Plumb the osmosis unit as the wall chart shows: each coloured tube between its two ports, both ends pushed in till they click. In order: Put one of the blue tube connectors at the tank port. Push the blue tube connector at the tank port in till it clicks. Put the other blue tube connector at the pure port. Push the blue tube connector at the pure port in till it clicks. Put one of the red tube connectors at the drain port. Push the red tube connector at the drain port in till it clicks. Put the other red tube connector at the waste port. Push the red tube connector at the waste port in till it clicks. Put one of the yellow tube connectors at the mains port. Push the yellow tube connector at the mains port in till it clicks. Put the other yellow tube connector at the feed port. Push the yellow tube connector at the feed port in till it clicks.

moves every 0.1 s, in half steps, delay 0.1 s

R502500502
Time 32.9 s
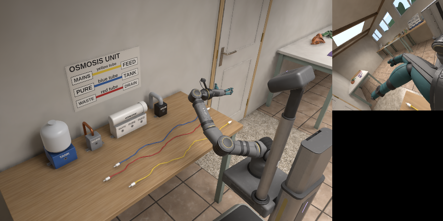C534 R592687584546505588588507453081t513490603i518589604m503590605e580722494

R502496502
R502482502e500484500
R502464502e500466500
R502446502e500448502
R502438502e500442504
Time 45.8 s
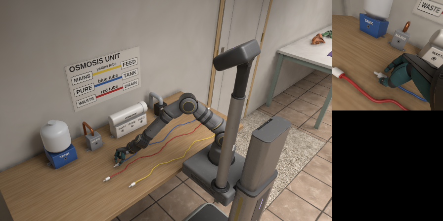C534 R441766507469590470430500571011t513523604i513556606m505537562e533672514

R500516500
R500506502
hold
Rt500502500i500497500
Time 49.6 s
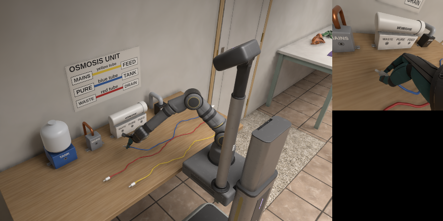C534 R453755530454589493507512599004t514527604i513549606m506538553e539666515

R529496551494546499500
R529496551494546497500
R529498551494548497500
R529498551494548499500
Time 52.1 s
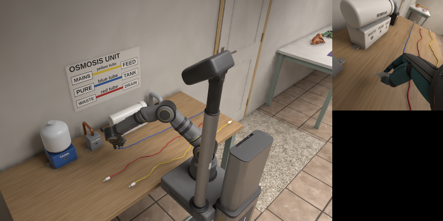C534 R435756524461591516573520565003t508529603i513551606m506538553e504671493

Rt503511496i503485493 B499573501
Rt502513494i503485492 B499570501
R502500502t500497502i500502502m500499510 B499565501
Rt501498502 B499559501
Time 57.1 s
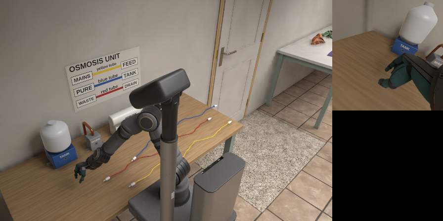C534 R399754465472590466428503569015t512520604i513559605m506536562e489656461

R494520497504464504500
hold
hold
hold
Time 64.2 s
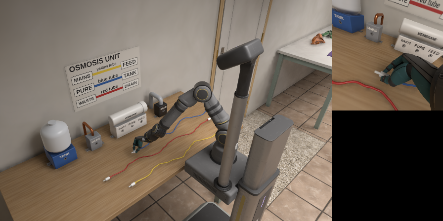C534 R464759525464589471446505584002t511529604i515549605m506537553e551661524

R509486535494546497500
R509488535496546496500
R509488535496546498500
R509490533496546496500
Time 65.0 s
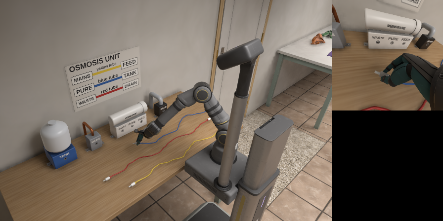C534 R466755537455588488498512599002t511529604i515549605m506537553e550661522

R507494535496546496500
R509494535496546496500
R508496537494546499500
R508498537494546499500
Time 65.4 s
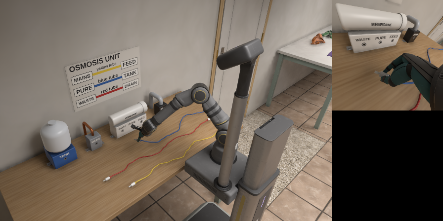C534 R467754543455589498525515596002t511529604i515549605m506537553e548663523

R508498537494546499500t506524489i503477488
R507498535496546496500
R507500535496546496500
R507502535496546498500
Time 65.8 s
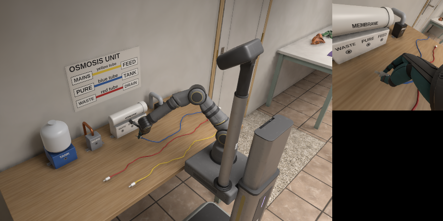C534 R469754550456590507550518585002t511529604i514549605m506537553e545666525

R507506535494546499500
R507506533496544498500
R506506524496532498500
R503502514
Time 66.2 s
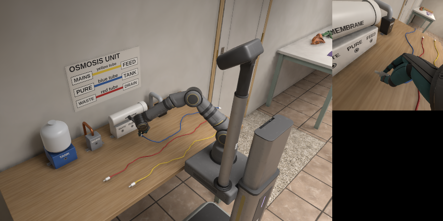C534 R470755556460590516571519568002t511529604i514549605m506537553e541670527

hold
hold
hold
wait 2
B500505500
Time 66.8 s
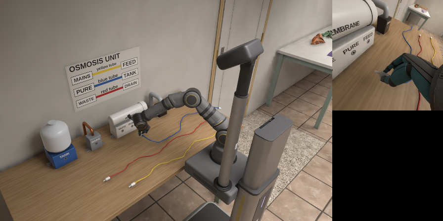C534 R470756557461591517573520565002t511529604i514549605m506537553e539672528

B500513500
B500523500
B500533500
B500542500
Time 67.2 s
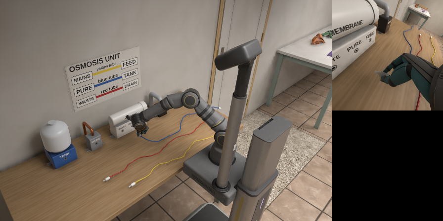C534 R467755554461591516573520565002t511529604i514549605m506537553e536672525

B500550500
B500557500
B500564500
B501569500
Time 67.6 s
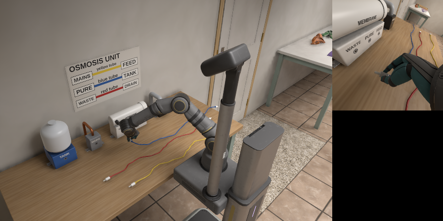C534 R452755541461591516573520565002t511529604i514549605m506537553e521672512

B501572500
Rt508523490 B500573500
B500574500
Rt517516494i503475488 B500573501
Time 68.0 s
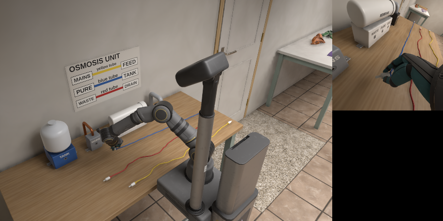C534 R431756523462591517574519565000t503535601i515551606m506537553e500672493

Rt506508497i502487494 B500571501
B500567500
Rt504491506i498509505m499499509 B500562500
Ri498508505 B500556500
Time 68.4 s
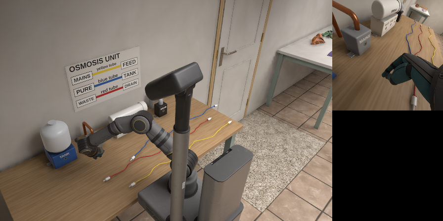C534 R408756502461591517573520565000t508543599i516535600m506537553e478672474

Rt505492506i498507505 B500549500
Rt506497503 B500489500
Rt507503499i501496498
Rt507505499i501495498m500500498
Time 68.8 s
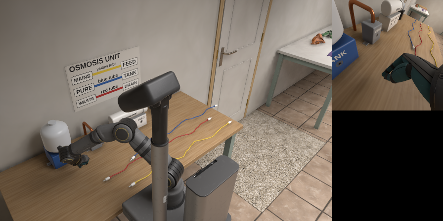C534 R393756489462591518574518565000t507539603i515539604m505536562e466672463

Rt505498501i500503501m500500499
Rt505505499i501498499m500500498
Rt505501500i501502501
Rt505500501m501500500
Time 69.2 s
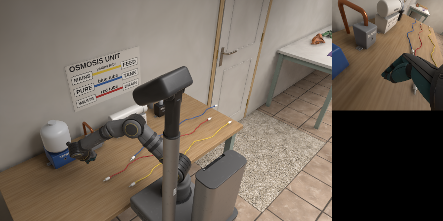C534 R402756496461591517573519565000t507539603i515538604m505536561e472672468

Rt504499500i500503501m500500501
Rm500500501
Rt503497501i500504501m500500501
Rt504505498i502496498
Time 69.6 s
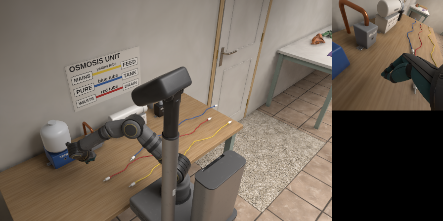C534 R402756497461591517573520565000t508539602i516538604m505536561e471672468

Rt504509497i503493497m500500498
Rt504508497i502495498
Ri500498499m500500497
Rt502503499i499501500m500500498
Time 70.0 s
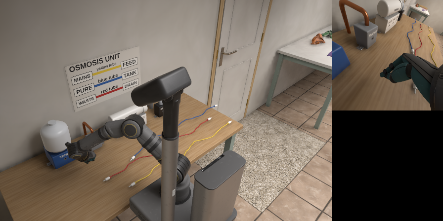C534 R402756497461591517573520565000t509543601i519534602m505537559e471672468

Rm500500498
Rt501499501i499503501m500500497
Rt501496502i499506502
Rt501495502i499508502m500500499
Rt502495502m500500503
Rm500500504
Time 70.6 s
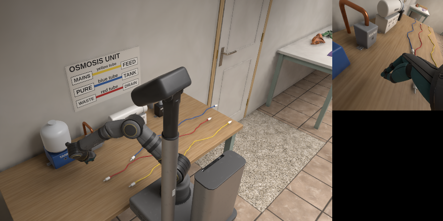C534 R402756497461591517573520565000t508539603i517537604m505537556e471672468

Rt502497501m500500504
Rm500500503
Ri501506501
Rm500500502
Rt502498501i501505501m500500501
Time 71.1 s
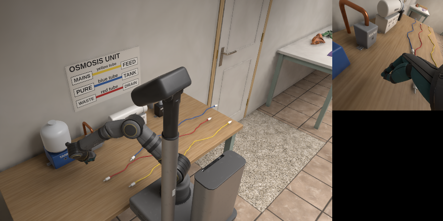C534 R402756497461591517573520565000t508538603i517538604m505536562e471672468

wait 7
Ri500505501
hold
hold
Ri501505501
Ri501505501
R502498502i501506501
R506484495t502495501i501508502
R513464489t502487502i500515503
R524440476t502481501i499521502m500500501
R539424462i498519501
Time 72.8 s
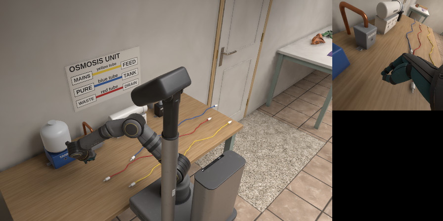C534 R403752495461591516573520565000t509531604i517544606m505536562e472670467

R553416443t501490500i497514499
R565418427t502496500i498506499
R573428421
R573442421i499499499
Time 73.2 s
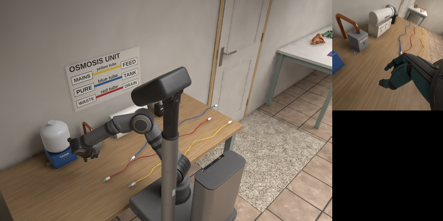C534 R411739485460590517573520565017t511519604i515560606m505536563e482661463

R564456430t501500500
R553468443t501501500
R535480463i499500500
Rt501501500
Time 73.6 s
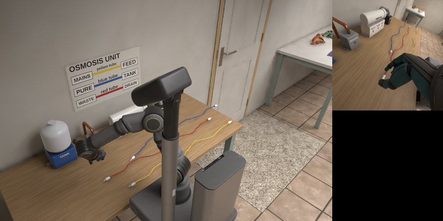C534 R422731474460590517573520565016t512519604i514559605m505536563e493653456

hold
Ri499499500
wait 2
R502502504500500498500
R509508507499498492500
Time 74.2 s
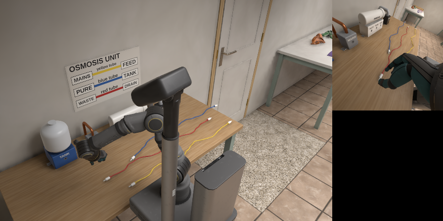C534 R423731472461591517573520565016t512520604i513559605m505536563e495652455

R517520512496494484500
R530532517494490475500e488508521
R540544522488486463500e483512532
R555552527483482453500e480518546
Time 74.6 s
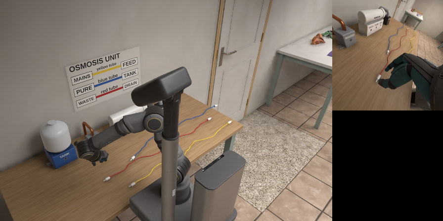C534 R426733473468594514573515567016t512520604i513559605m505536563e494653456

R565558528477478446500e479522556
R577560527468474441500e483526570
R587558524458470438500e490532581
R594552521448466437500e501538592
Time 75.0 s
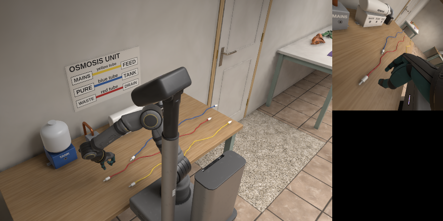C534 R437743477496600501567502574015t512520604i513559605m505536563e491656465

R598540517438464440500e516544601
R600524513428462445500e532548607
R597508511421460453500e553554609
R591492511414458464500e573558608
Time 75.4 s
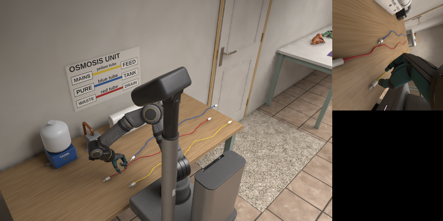C534 R454750479534590471551508586015t512520604i513559605m505536563e492663481

R578488517408456485500e594564601
R548502523401454518500e613572592
R515520533400452552500e630580578
R488524543409452581500e642586561
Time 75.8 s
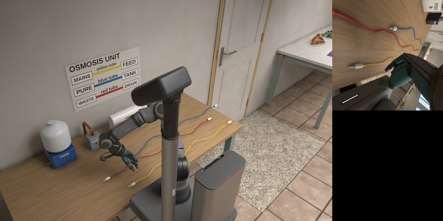C534 R469749481556561443531548582015t512520604i513559605m505536563e507673499

R473516557427452601500e648586538
R469502573451456613500
R468490589475460617500
R474476601499468615500e635582479
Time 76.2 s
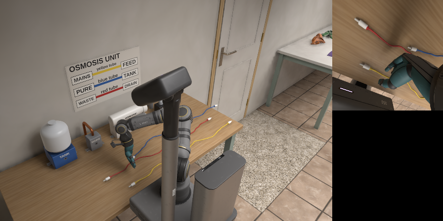C534 R465752489543557430475582551015t512520604i513559605m505536563e531688507

R484466608518474607500e623574464
R497458611531482595500e606564456
R508456606538488581500e590560453
R515456597540494564500e572550455
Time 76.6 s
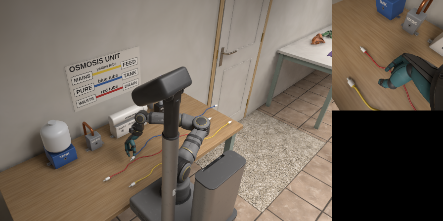C534 R461748507511578438423546544015t512520604i513559605m505536563e552701503

R520460582539496551500e554542461
R520466564532500537500
R516476545522500524500
R510486523513500513500
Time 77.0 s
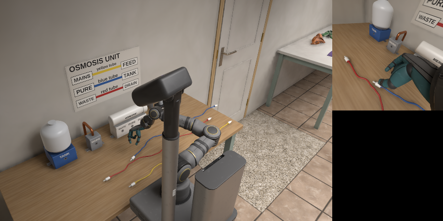C534 R463741522484589457412508547015t512520604i513559605m505536563e563709496

R503496510
hold
hold
hold
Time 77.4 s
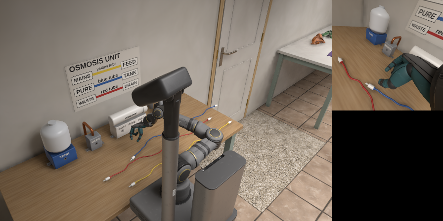C534 R464739525479590462412500547015t512520604i513559605m505536563e565711494

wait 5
R498520500
R498540500
R500564500
R500576500500502500500
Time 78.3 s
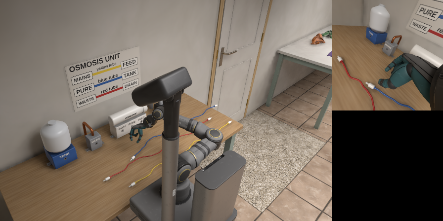C534 R464742525479590462412500547015t512520604i513559605m505536563e565712494

R500576500e500550496
R498564500e498558496
R498542500
hold
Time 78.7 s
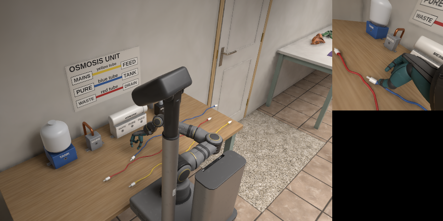C534 R464754525479590462412500548015t512520604i513559605m505536563e565719493

hold
hold
hold
R497508492t500501500i500499500
R492518483498502500500t501505499i501494499m500500499
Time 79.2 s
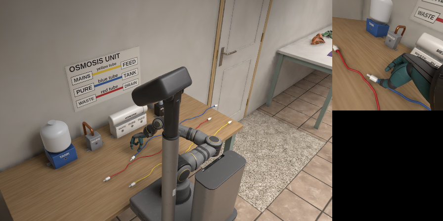C534 R463757525479590462412500548015t512520604i513559605m505536563e565722493

R490532475t500501500i500499500m500500499
R487540473498504500500t500504499i500495499
R490544479t500500501i500501501m500500501
R493542487t500502500i500498500m500500501
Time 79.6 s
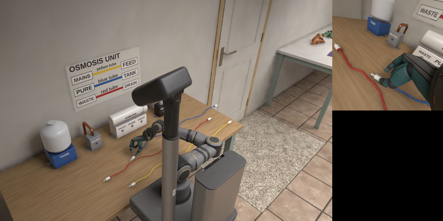C534 R462761522478590462413500549012t513522604i513556605m505536562e565723492

R495534494t501505499i501494499m500500498
R498528498t500499500i500501500m500501500
hold
R500508500m500500501
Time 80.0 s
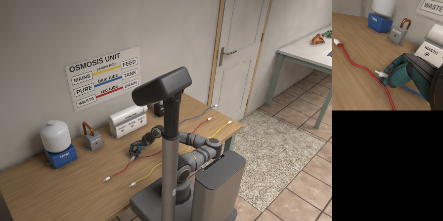C534 R461768520478590462413500550006t513525604i514552605m505536561e565725492

Rt499499501i500498500
Rt499501501i500496500
Rt499502501i500495500
Rt499502501i500496500
